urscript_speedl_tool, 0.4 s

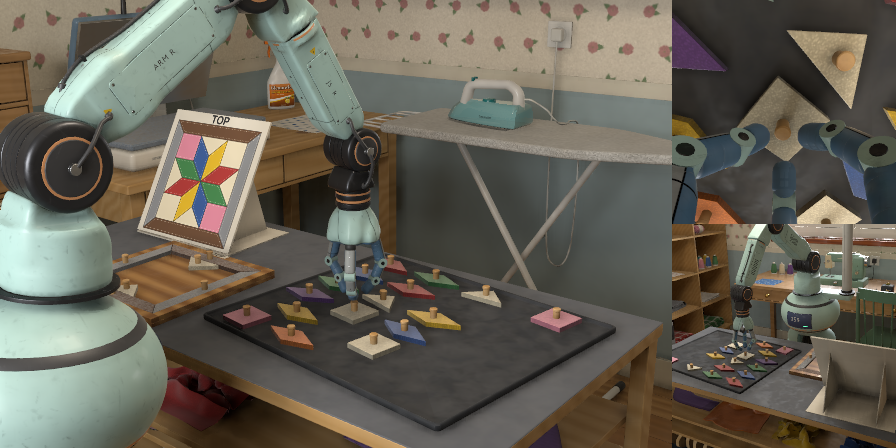R 22 575 1460, 0 100 1, 77 0 -64, 25, tips 0 -20 146, 18 10 146, -17 10 146. Base. Camera 1413, -1 30 95, 100 2 0

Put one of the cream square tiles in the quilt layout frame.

speedl(in_tool([-0.001, -0.004, 0.047, 0.00, 0.00, 0.00]), a=5)
rq_move(210)
set_thumb([0.000, 0.000, 0.000])
set_index([0.000, 0.000, 0.000])
set_middle([0.000, 0.000, 0.000])
set_base([0.000, 0.000, 0.000])
